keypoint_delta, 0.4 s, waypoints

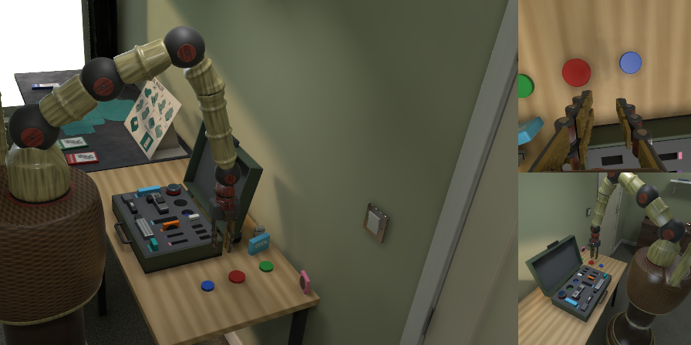R -15 1081 1441, -1 100 0, -92 0 -39, 31. Base. Camera 1209, 5 48 87, 99 -10 0

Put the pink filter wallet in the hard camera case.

R647509477504501496501501503 B500500500
